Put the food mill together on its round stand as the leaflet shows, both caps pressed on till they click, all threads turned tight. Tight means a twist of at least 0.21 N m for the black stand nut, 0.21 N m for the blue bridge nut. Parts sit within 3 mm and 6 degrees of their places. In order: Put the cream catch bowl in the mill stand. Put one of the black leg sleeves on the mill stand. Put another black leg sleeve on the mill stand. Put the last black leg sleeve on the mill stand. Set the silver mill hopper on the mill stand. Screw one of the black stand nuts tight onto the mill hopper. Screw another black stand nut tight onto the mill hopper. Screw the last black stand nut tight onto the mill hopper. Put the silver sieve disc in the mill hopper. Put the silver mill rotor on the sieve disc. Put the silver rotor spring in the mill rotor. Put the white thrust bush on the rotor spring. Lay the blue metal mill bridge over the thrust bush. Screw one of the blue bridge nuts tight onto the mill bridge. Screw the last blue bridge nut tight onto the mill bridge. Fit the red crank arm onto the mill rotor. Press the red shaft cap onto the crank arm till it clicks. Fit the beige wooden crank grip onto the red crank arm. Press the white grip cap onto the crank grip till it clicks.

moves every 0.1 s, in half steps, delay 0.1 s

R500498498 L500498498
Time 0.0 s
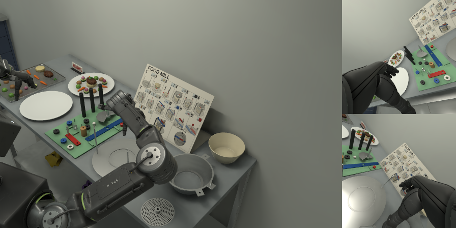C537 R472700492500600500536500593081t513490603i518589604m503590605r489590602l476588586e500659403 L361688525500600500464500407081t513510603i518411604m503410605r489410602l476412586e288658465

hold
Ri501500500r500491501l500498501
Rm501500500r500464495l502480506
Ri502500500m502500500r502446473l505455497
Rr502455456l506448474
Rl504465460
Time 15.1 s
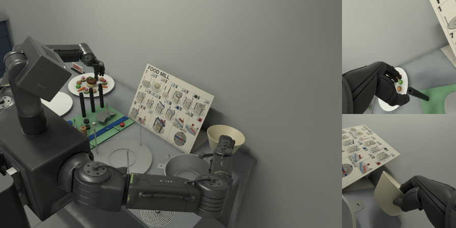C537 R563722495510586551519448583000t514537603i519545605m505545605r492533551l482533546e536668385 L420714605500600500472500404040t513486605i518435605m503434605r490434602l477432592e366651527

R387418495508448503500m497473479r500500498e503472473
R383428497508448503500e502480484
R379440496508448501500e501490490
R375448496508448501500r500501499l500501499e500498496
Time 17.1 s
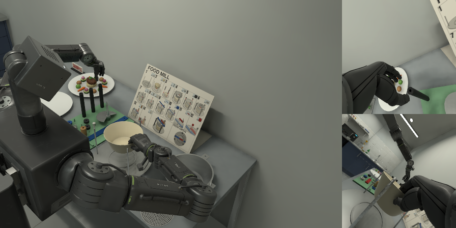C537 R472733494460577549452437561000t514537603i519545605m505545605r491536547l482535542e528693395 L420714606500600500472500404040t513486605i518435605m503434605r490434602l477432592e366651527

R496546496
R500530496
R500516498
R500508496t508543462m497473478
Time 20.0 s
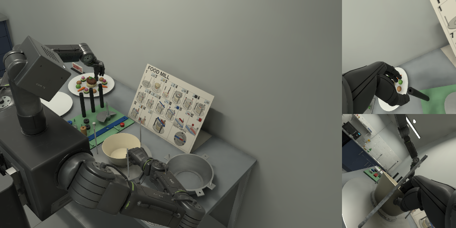C537 R470747493462576552451435558000t513536603i519545605m505545605r491536547l482535542e522703392 L420714605500600500472500404040t513486605i518435605m503434605r490434602l477432592e366651527

R500510498
R500508498
hold
hold
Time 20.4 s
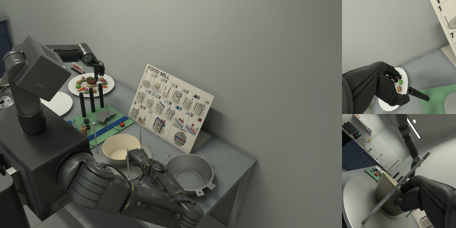C537 R470748493461576552450435558000t513536603i519545605m505545605r491536547l482535542e521704392 L420714605500600500472500404040t513486605i518435605m503434605r490434602l477432592e366651527

Rt507542464i493472480m497472477
hold
hold
Lt500501500i500499501
Lt500506501i500493502m500496501r500505498l500501500
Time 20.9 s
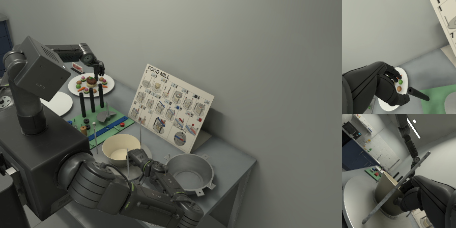C537 R470749493461576552451435558000t513536603i519544605m505545605r491536547l482535542e521704392 L420714605500600500472500404040t513486605i518435605m503434605r490434602l477432592e366651527

Lt500514500i501485501m501489501r500519490l502514498
Lt500520499i502480499m501481501r501529473l505531485
Lt500519498i502483497m502481499r502527462l506534467
Lm501486499r502514465l503521462
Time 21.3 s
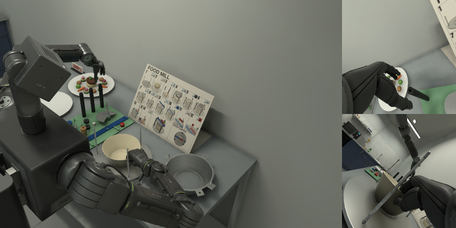C537 R470749493461576552451435558000t513536603i519544605m505545605r491536547l482535542e521704392 L420714605500600500472500404078t512505605i519414605m504417607r491463577l481462578e366651527

Lr501504479l501506475
Ll500499488
Lr500499497l500499497
Rt502525486i496484492m498484490 Lt500490501i500505500m500506499r500500499l500499497
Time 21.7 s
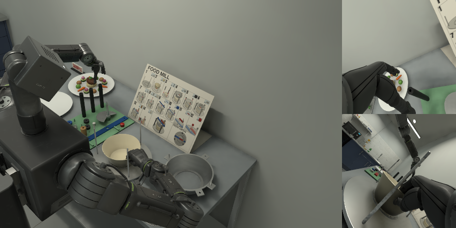C537 R470749493461576552451435558000t513536603i519544605m505545605r491536547l482535542e521704392 L420714605500600500472500404081t513511603i520413605m505410606r492466556l482468551e366651527

Rt500501500i500499500m500499500 Lt500485501i500510500m500511499
Rt500499500i500501500m500501500 Lt500485501i500510500m500511500
R500500496t500499500i500502500m500502500 Lt500488500m500512500
Rt500499499i499502499m500502499 Lt500487500i501506499m500513500
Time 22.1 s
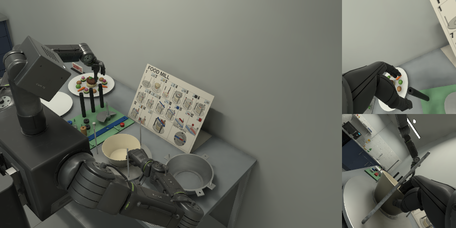C537 R470748493461576552451435558001t514533604i520547605m506547606r491536547l482535542e521704392 L420714605500600500472500404059t513495605i519425606m505422605r492467556l482467550e366651527

Rt500498499i499502499m500502499 Lt500492500i501510500m500512500
Rt499491500i500508500m500508500r500499503l500499502 Lt500494500i500511500m500512500
Rt499485501i500515500m499513500l500499504 Lt500496500i500506500m500505500
Rt499482501i500518500m499516500r500498506l500499503 Li500505500m500504500
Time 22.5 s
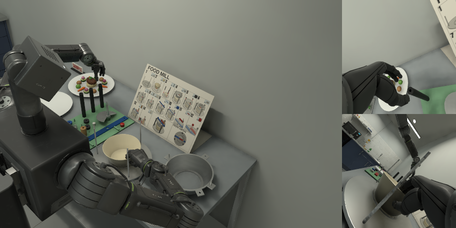C537 R470749493461576552451435558016t513526604i520554605m506554605r491535549l481534544e521704392 L420714605500600500472500404038t513486605i520435606m505436605r492467556l482467550e366651527

Ri500512500r500499504l501499505 Lt500501500i500501500m501500500
Ri500505500m500506500 Lt501489498i499508499m500507499r500500499
Rr500500502 Lt500499500i500502500m500501500
Rr500500502 Lt501489498i499506499m500505499
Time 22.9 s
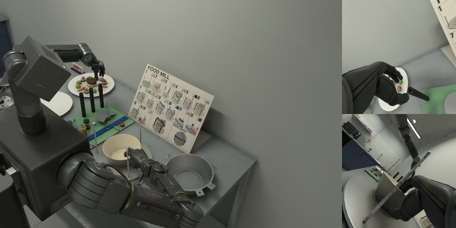C537 R470749493461576552451435558039t512514604i520566605m505565605r491534553l482533549e521704392 L420714605500600500472500404027t513479604i520441605m505440605r492467555l482467550e366651527

Rl500500501 Lt499504501i500498500m500498501
R502492496r500500502l500500501 L502502496
R505482491 L502512496
R509462487 L502524498m500499500
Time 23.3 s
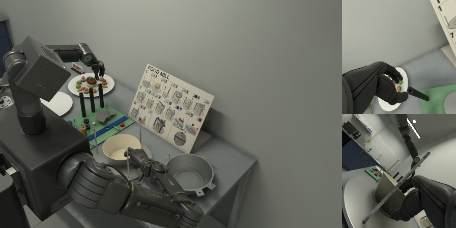C537 R470748493462576552451435558040t512513604i520565605m505565605r491534555l482533550e522703392 L420714605500600500472500404031t512482605i519439605m505439606r492467555l482467550e366652527

R514436482498504500500 L502532498
R528412477494508499500 L500534498
R547398471487514495500 L500528496502500500500
R574396459479518494500 L500520496
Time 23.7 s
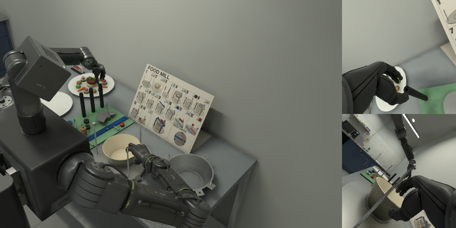C537 R474736490464578551452438562040t512513604i520565605m505565605r491534556l482533550e528692389 L421720606500600500472500404032t512483605i520439605m505439605r492467555l482467550e368654527

R603402446473524493500 L500510496
R626414435469530491500 L500504496
R643426428467534492500
R650438425465536490500
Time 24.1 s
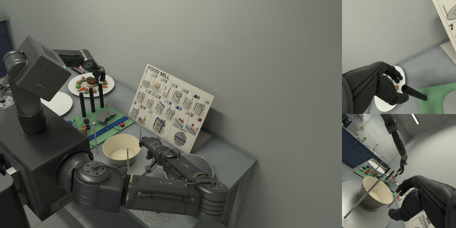C537 R492722481475587543460450577040t512513604i520565605m505565605r491534556l482533550e536665381 L421721606500600500472500404032t512483605i520439605m505439605r492467555l482467550e368655527

R656450424463536490500
R649460429465536490500
R630468437469530491500e480404464
R613476447473526491500e484446462
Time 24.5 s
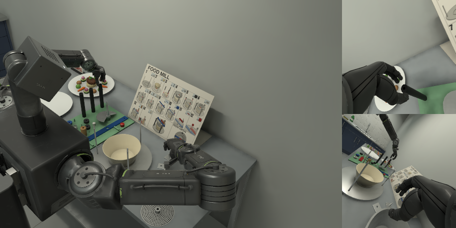C537 R516715469486594530474467591040t512513604i520565605m505565605r491534556l482533550e534643372 L421721606500600500472500404032t512483605i520439605m505439605r492467555l482467550e368655527

R605482450473524491500e489482459
R618484444471526491500e491494459
R635486434469530489500e491500459
R643488431469530489500e494510464
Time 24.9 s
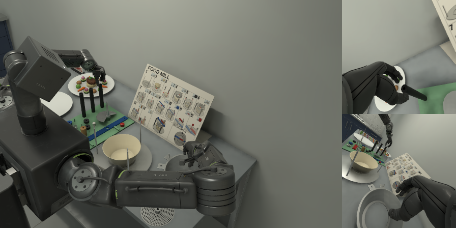C537 R534713461493598518486481597040t512513604i520565605m505565605r491534556l482533550e532641365 L421721606500600500472500404032t512483605i520439605m505439605r492467555l482467550e368655527

R637490434471528489500e497522470
R618492442475522493500e500528478
R597494451479518494500e503530490
R570496464485512496500e504524496
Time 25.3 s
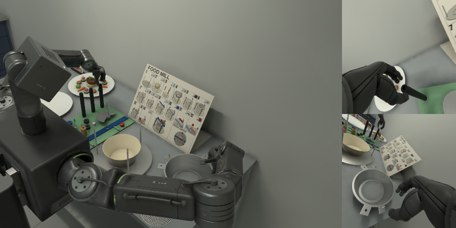C537 R554711451498600505499495600040t512513604i520565605m505565605r491534556l482533550e532645360 L421721606500600500472500404032t512483605i520439605m505439605r492467555l482467550e368655527

R547498475491508495500e502516498
R524498485496504496500e502510502
hold
hold
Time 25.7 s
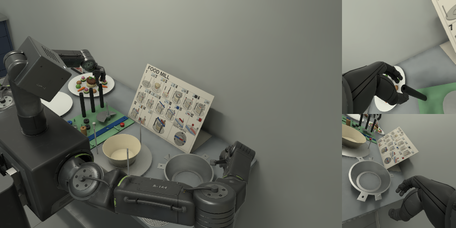C537 R560711448500600501502499600040t512513604i520565605m505565605r491534556l482533550e532648359 L421721606500600500472500404032t512483605i520439605m505439605r492467555l482467550e368655527

hold
R500500498
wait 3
R496500498 L500500498
hold
hold
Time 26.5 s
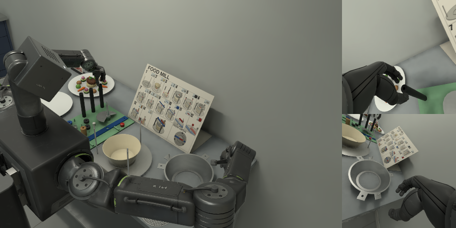C537 R560711448500600501502499600040t512513604i520565605m505565605r491534556l482533550e532648359 L421721606500600500472500404032t512483605i520439605m505439605r492467555l482467550e368655527

L498500498
hold
hold
L498506498
L496514498
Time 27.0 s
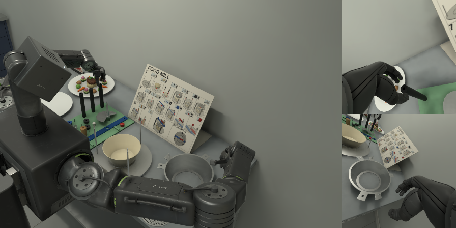C537 R560711448500600501502499600040t512513604i520565605m505565605r491534556l482533550e532648359 L421722606500600500472500404032t512483605i520439605m505439605r492467555l482467550e368655527

L496530498
L496544498498500498500
L496552496
L498550498
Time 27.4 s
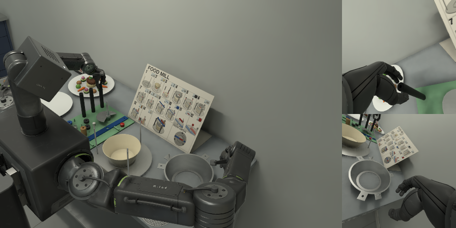C537 R560711448500600501502499600040t512513604i520565605m505565605r491534556l482533550e532648359 L420728606500600500472500404032t512483605i520439605m505439605r492467555l482467550e369658528

L498540496
L498526498
L498514496
hold
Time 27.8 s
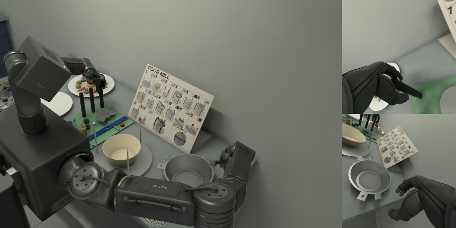C537 R560711448500600501502499600040t512513604i520565605m505565605r491534556l482533550e532648359 L420733606500600499472499404032t512483605i520439605m505439605r492467555l482467550e371661528

hold
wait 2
Lt500493500i500504500m500505500
hold
Li500504500m500505500
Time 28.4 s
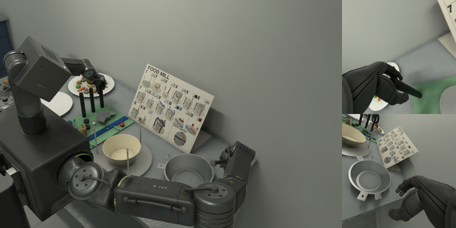C537 R560711448500600501502499600040t512513604i520565605m505565605r491534556l482533550e532648359 L420734606500600499472500404028t512481605i520440605m505441605r492467555l482467550e371661528

Lt500495500i500504500m500505500
Lt500495500i500504500m500505500
Lt500495500i500504500m500505500
Lt500494500i500505500m500506500
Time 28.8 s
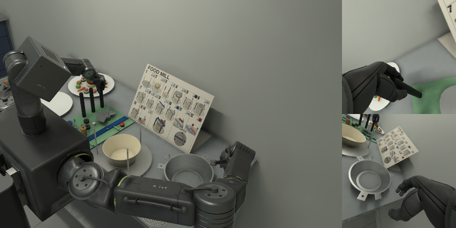C537 R560711448500600501502499600040t512513604i520565605m505565605r491534556l482533550e532648359 L420734606500600499472500404017t512475605i520445605m505446605r492467555l482467550e371661528

Lt500498499i501500500m500501499
Lt501493497i500502499m500502498
Lt501488496i499503499m500504498r500500498l500500498
L500498498t501487496i499506499m500506498l501500498
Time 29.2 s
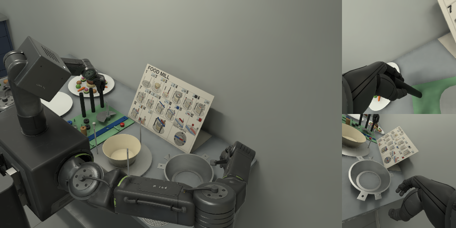C537 R560711448500600501502499600040t512513604i520565605m505565605r491534556l482533550e532648359 L420734606500600499472500404014t513473604i520446605m505448605r492467555l482467550e371661528

Li499506498r500500497
L500492498i499507498l501499498
L498482498r500500498
L500460496502502500500i499506498r500500498l500500498
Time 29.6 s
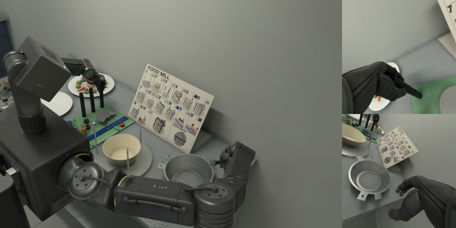C537 R560711448500600501502499600040t512513604i520565605m505565605r491534556l482533550e532648359 L420733606500600499472500404012t513472604i520446605m506448605r492467552l483467547e371661528

L501434492500504500500
L513408476500510500500r500500498l500500498e475452495
L531390456500518500500
L550382430500524500500
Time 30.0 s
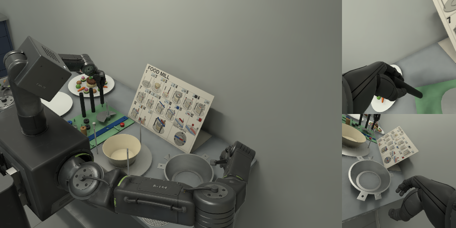C537 R560711448500600501502499600040t512513604i520565605m505565605r491534556l482533550e532648359 L421725605500600500470500405012t513472604i520446605m506448605r492467550l482467545e368657527

L568384408500530500500r500499498l500499498
L580392392500534500500
L589402381500538500500e489458491
L595412375498540500500e503458494
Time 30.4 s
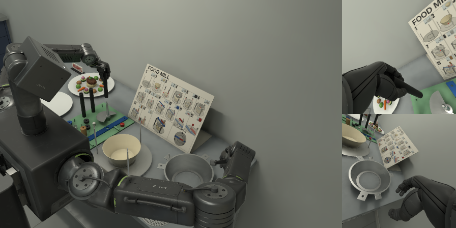C537 R560711448500600501502499600040t512513604i520565605m505565605r491534556l482533550e532648359 L432705591500600500454501411012t513472604i520446605m506448605r492466548l482466543e361647525

L598422370498542500500m499506497r499499499l500499500e514462496
L600430366498542500500e526464499
L603436364498542500500e536464500
L603444362500540500500e546464501
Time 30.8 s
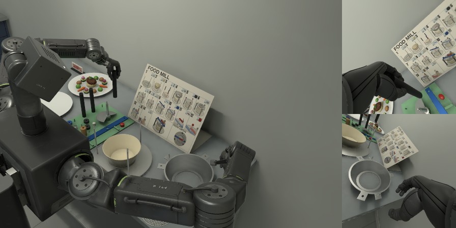C537 R560711448500600501502499600040t512513604i520565605m505565605r491534556l482533550e532648359 L446694573500600500438500422012t513472604i520446605m505449605r491465547l482465543e362642524

L605450359498540500500e559464501
L603460362498538500500e568466500
L600470368498536500500e574470500
L591484379500530500500e574474498
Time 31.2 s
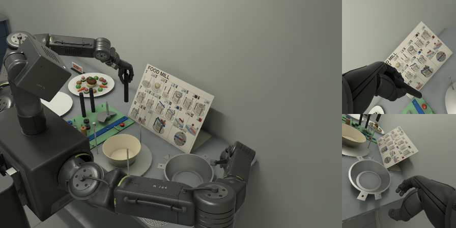C537 R560711448500600501502499600040t512513604i520565605m505565605r491534556l482533550e532648359 L465685549500600500421500439012t513472604i520446605m505449605r491465547l482465543e372635524

L577498397500524500500
L557514421498518500500
L536526448498514498500
L519530470
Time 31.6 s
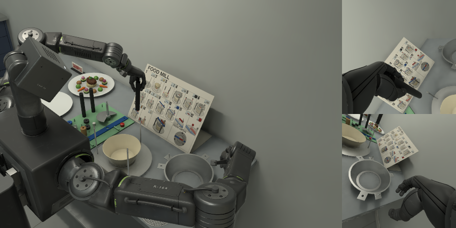C537 R560711448500600501502499600040t512513604i520565605m505565605r491534556l482533550e532648359 L477685533499600500414499450012t513472604i520446605m505449605r491465547l482465543e382633524

L507528487
L499520494
L498512498
hold
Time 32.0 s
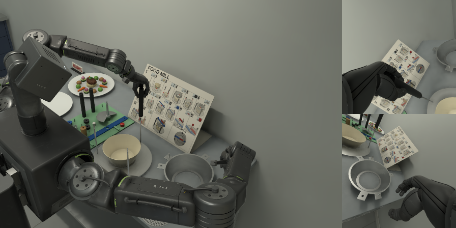C537 R560711448500600501502499600040t512513604i520565605m505565605r491534556l482533550e532648359 L479689531500600500412500452012t513472604i520446605m505449605r491465547l482465543e383635525

hold
Li499506498m500505498r500499500
hold
L496500498
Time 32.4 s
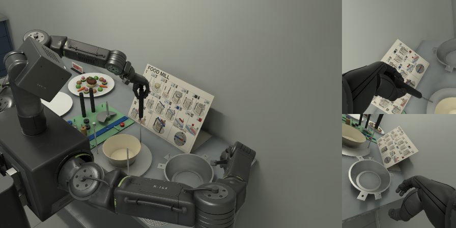C537 R560711448500600501502499600040t512513604i520565605m505565605r491534556l482533550e532648359 L479690531500600500412500452012t513472604i520446605m505449605r491465547l482465543e383635525

hold
hold
L494500501
L492500501500500498500
L490500503
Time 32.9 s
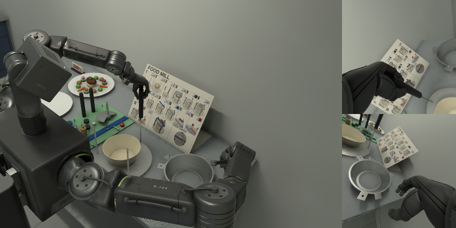C537 R560711448500600501502499600040t512513604i520565605m505565605r491534556l482533550e532648359 L479690531500600500412500452012t513472604i520446605m505449605r491464547l482465543e383635525

L490502503500500496500
L490504501
L494508501
L496510498
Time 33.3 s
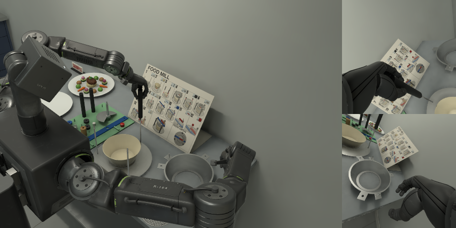C537 R560711448500600501502499600040t512513604i520565605m505565605r491534556l482533550e532648359 L478691531502600499412501452012t513472604i520446605m505449605r491464547l482465543e381636525

L498512498
L498512498
L498512498
L496512500
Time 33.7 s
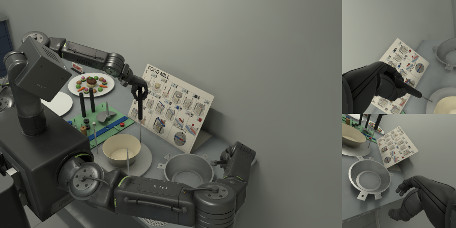C537 R560711448500600501502499600040t512513604i520565605m505565605r491534556l482533550e532648359 L478693531502600499412501452012t513472604i520446605m505449605r491464547l482465543e381637525

L496512500
hold
hold
L498500498
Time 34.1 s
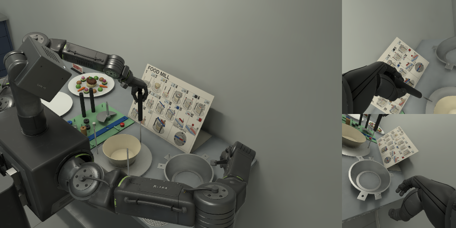C537 R560711448500600501502499600040t512513604i520565605m505565605r491534556l482533550e532648359 L478695531502600499412501452012t513472604i520446605m505449605r491464547l482465543e382638526

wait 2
L498504498
L496514498
L496530498i498507498m501504499e508506501
L496544500
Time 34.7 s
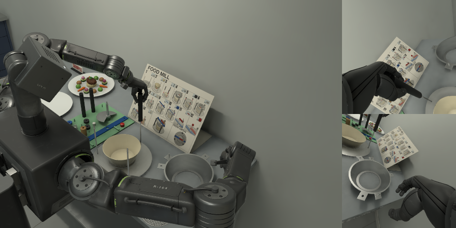C537 R560711448500600501502499600040t512513604i520565605m505565605r491534556l482533550e532648359 L478696531502600499412501452012t513472604i520446605m505449605r491464547l482465543e382639526

L498564498
L498578498
L498592498
L496596500
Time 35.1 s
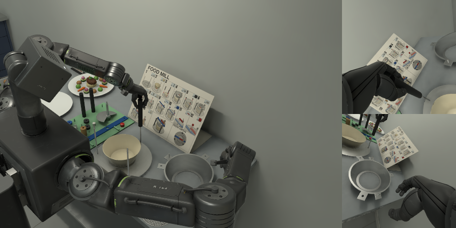C537 R560711448500600501502499600040t512513604i520565605m505565605r491534556l482533550e532648359 L478707531502600499412501452013t512472604i519446605m506448605r491464547l482465543e384643527

L496596498e519550508
L496590498e519548506
L498580496e519544504
L498570498e518540502
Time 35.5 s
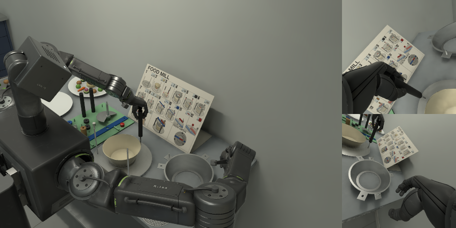C537 R560711448500600501502499600040t512513604i520565605m505565605r491534556l482533550e532647359 L478722531502600499412501452013t512472604i519446605m506448605r491464547l482465543e387651528

L498558498e514530500
L496546498
L498532498
L498520498
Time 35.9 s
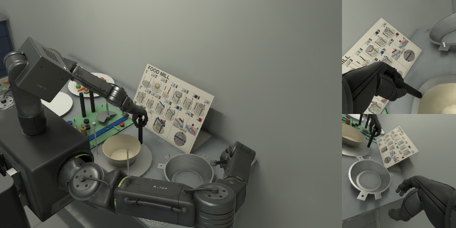C537 R560711448500600501502499600040t512513604i520565605m505565605r491534556l482533550e532648359 L478731531502600499412501452013t512472604i519446605m506448605r491464547l482465543e388656528

hold
hold
hold
hold
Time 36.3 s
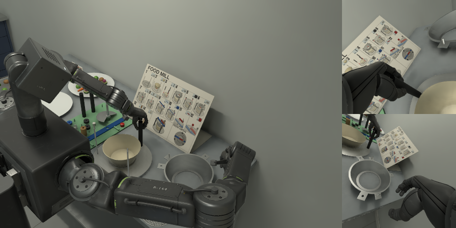C537 R560711448500600501502499600040t512513604i520565605m505565605r491534556l482533550e532648359 L478733531502600499412501452013t512472604i519446605m506448605r491464547l482465543e389657528

L496500500
Lt501492498i500505499
Lt500497499i500502499m500501499
L498500498t500501500i500499500m500499500
Lt500501500i499498500m500498500
Lt500502500i499498500m500498500
Lt500502500i500497500m500497500
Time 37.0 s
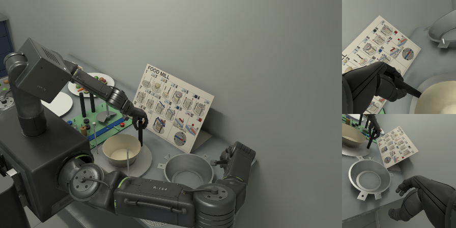C537 R560711448500600501502499600040t512513604i520565605m505565605r491534556l482533550e532648359 L478734531502600499412501452016t512474605i519445605m506446605r491464547l482465543e389657528

Lt500507500i500494500m500494500r500501501l500501501
Lt500508500i501493500m500492500r500501504l500500502
Li501496500m500494500r500501503l500501503
Lt501504500i501499500r500501506l501502505
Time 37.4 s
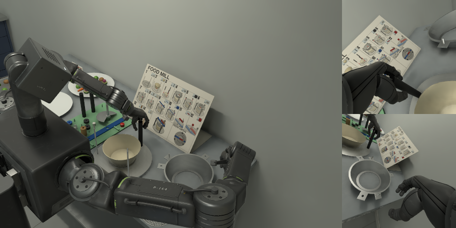C537 R560711448500600501502499600040t512513604i520565605m505565605r491534556l482533550e532648359 L478734531502600499412501452031t512481605i520438605m506439605r491465550l481465545e389657528

hold
Lm499500500l500500502
L496496500r500500502l500500501
L496488500l500500501
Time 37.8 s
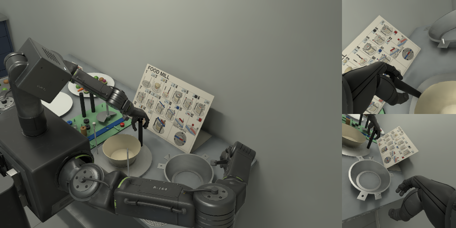C537 R560711448500600501502499600040t512513604i520565605m505565605r491534556l482533550e532648359 L478734531502600499412501452033t513483605i520438605m505438605r491466554l482466548e389657528

L496474500l501501502
L496448502
L493422509
L487396524e473442497
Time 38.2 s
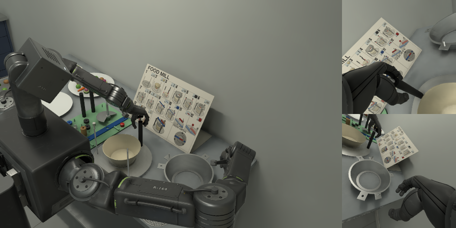C537 R560711448500600501502499600040t512513604i520565605m505565605r491534556l482533550e532648359 L478727532502600499412501452033t513483605i520438605m505438605r491466555l482467550e387653528

L477380545e461434494
L462378573
L449390598
L435410622500500500500
